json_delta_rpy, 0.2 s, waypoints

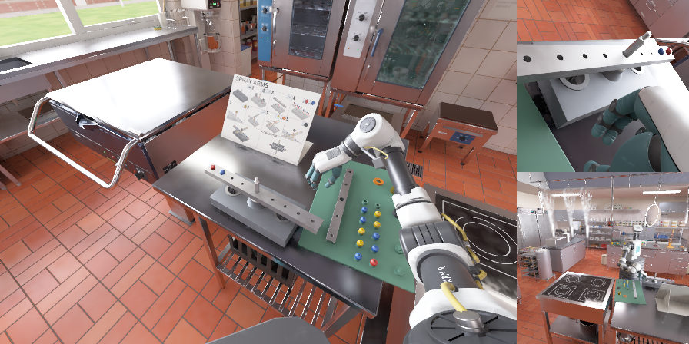R 461 -362 114, 1 0 -100, 25 97 0, 25, tips 15 27 125, 24 67 125, 6 67 126, -10 40 66, -21 39 60. Base. Head -17 44. Camera 72 -30 622, 69 -21 -69, -29 -96 0

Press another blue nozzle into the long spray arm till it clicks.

{"arm": {"position": {"x": -27.3, "y": -48.2, "z": -9.8}, "rotation": {"roll": 0.2, "pitch": 0.5, "yaw": 1.0}, "thumb": {"thumb_x": -0.5, "thumb_y": 0.3, "thumb_z": -0.5}, "index": {"index_x": 0.0, "index_y": 0.1, "index_z": 0.0}, "middle": {"middle_x": 0.0, "middle_y": 0.6, "middle_z": 0.0}, "ring": {"ring_x": 0.0, "ring_y": 0.1, "ring_z": 0.1}, "little": {"little_x": 0.3, "little_y": -0.1, "little_z": 0.0}}, "head": {"pan": 0.1, "tilt": 0.0}}
